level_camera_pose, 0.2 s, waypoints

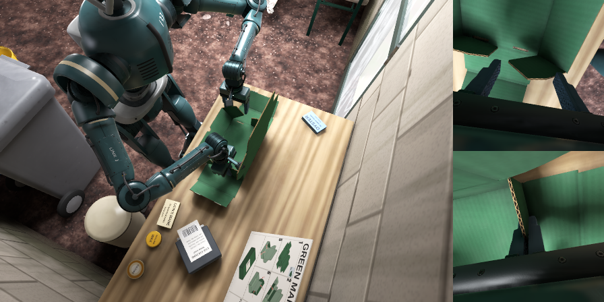R 12 957 378, 22 97 -9, -42 1 -91, 3. L 41 892 642, 9 100 -4, -90 9 44, 83. Base. Camera 1783, 0 90 44, 100 0 0
R503739344522597491458501409003 L510723410509600496410509544083 B500500500

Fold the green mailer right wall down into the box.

R503740345522597491458501409004 L522723404509599496410510542082
